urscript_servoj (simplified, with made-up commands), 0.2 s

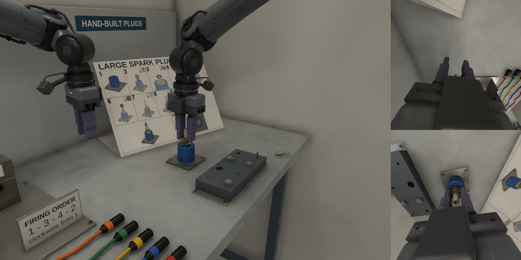R joints 42 32 -76 68 -60 -30 -21, 438 -224 82, 0 0 -100, 72 70 0, 25. L joints 33 7 -53 59 -68 -57 52, 441 39 112, 0 0 -100, -85 -52 0, 33. Torso joints 737. Base. Camera -299 -93 387, 91 -19 -36, -20 -98 1
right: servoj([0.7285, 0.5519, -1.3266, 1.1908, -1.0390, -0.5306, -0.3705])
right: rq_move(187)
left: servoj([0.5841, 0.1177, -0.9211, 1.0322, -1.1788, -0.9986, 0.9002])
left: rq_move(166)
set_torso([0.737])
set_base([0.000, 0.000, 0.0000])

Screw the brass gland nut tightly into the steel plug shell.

right: servoj([0.7132, 0.5478, -1.3020, 1.1831, -1.0397, -0.5430, -0.3016])
right: rq_move(202)
left: servoj([0.5837, 0.1183, -0.9205, 1.0335, -1.1807, -0.9991, 0.9016])
set_base([0.000, 0.000, -0.0003])
